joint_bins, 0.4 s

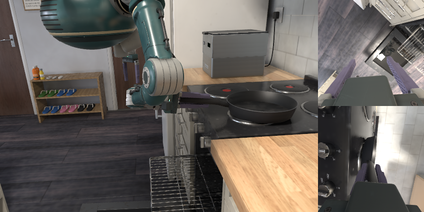R joints -28 39 -57 114 -82 -98 25, 200 -284 971, 80 -58 -15, 11 -10 99, 21. L joints 42 33 -33 65 45 -93 11, 397 295 919, 0 0 -100, 0 -100 0, 80. Torso joints 674. Camera -470 -696 1242, 69 64 -34, 67 -74 -4

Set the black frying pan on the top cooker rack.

125 133 129 143 123 124 117 1 128 128 128 128 128 128 128 255 128
